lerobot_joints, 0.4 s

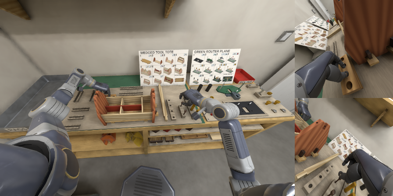R joints 61 32 -65 112 48 -60 -15, 523 -140 158, 38 22 -90, 74 51 44, 11, tips 15 29 124, 15 66 125, 7 43 74, -10 40 66, -21 39 59. L joints 45 73 -72 24 106 -89 -96, 564 395 53, -5 -7 -100, -31 95 -5, 0, tips 14 -37 124, 16 -58 125, 7 -45 63, -10 -42 56, -22 -41 51. Torso joints 623. Base. Head 9 49. Camera 111 13 621, 65 10 -75, 15 -99 0
{"right_j1.pos": 60.8, "right_j2.pos": 31.8, "right_j3.pos": -64.7, "right_j4.pos": 112.0, "right_j5.pos": 47.6, "right_j6.pos": -60.1, "right_j7.pos": -14.7, "right_grip.pos": 12, "right_thumb_x.pos": 15.1, "right_thumb_y.pos": 28.5, "right_thumb_z.pos": 124.1, "right_index_x.pos": 14.8, "right_index_y.pos": 65.8, "right_index_z.pos": 125.3, "right_middle_x.pos": 6.7, "right_middle_y.pos": 43.4, "right_middle_z.pos": 74.5, "right_ring_x.pos": -9.9, "right_ring_y.pos": 39.9, "right_ring_z.pos": 65.8, "right_little_x.pos": -21.5, "right_little_y.pos": 39.2, "right_little_z.pos": 59.4, "left_j1.pos": 45.2, "left_j2.pos": 73.1, "left_j3.pos": -71.9, "left_j4.pos": 24.1, "left_j5.pos": 106.1, "left_j6.pos": -89.3, "left_j7.pos": -96.3, "left_grip.pos": 0, "left_thumb_x.pos": 14.5, "left_thumb_y.pos": -36.8, "left_thumb_z.pos": 124.4, "left_index_x.pos": 15.8, "left_index_y.pos": -58.4, "left_index_z.pos": 125.3, "left_middle_x.pos": 6.7, "left_middle_y.pos": -45.2, "left_middle_z.pos": 63.1, "left_ring_x.pos": -10.5, "left_ring_y.pos": -42.3, "left_ring_z.pos": 56.1, "left_little_x.pos": -21.8, "left_little_y.pos": -41.2, "left_little_z.pos": 51.1, "t1.pos": 622.9, "forward.pos": 0.0, "left.pos": 0.0, "turn_left.pos": 0.0, "pan.pos": 8.7, "tilt.pos": 48.7}

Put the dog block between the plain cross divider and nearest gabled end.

{"right_j1.pos": 60.8, "right_j2.pos": 31.9, "right_j3.pos": -64.6, "right_j4.pos": 112.1, "right_j5.pos": 47.7, "right_j6.pos": -60.2, "right_j7.pos": -14.7, "right_grip.pos": 12, "right_thumb_x.pos": 14.8, "right_thumb_y.pos": 28.5, "right_thumb_z.pos": 123.9, "right_index_x.pos": 14.3, "right_index_y.pos": 65.9, "right_index_z.pos": 125.1, "right_middle_x.pos": 6.6, "right_middle_y.pos": 43.0, "right_middle_z.pos": 74.1, "right_ring_x.pos": -9.9, "right_ring_y.pos": 39.9, "right_ring_z.pos": 65.8, "right_little_x.pos": -21.3, "right_little_y.pos": 39.2, "right_little_z.pos": 59.1, "left_j1.pos": 48.7, "left_j2.pos": 79.1, "left_j3.pos": -71.9, "left_j4.pos": 32.1, "left_j5.pos": 108.8, "left_j6.pos": -93.4, "left_j7.pos": -88.1, "left_grip.pos": 0, "left_thumb_x.pos": 16.6, "left_thumb_y.pos": -54.9, "left_thumb_z.pos": 117.9, "left_index_x.pos": 18.7, "left_index_y.pos": -41.5, "left_index_z.pos": 118.8, "left_middle_x.pos": 6.6, "left_middle_y.pos": -45.2, "left_middle_z.pos": 63.0, "left_ring_x.pos": -10.7, "left_ring_y.pos": -42.5, "left_ring_z.pos": 55.8, "left_little_x.pos": -21.4, "left_little_y.pos": -41.2, "left_little_z.pos": 51.0, "t1.pos": 622.3, "forward.pos": -0.1, "left.pos": 0.0, "turn_left.pos": 0.0, "pan.pos": 8.7, "tilt.pos": 48.7}
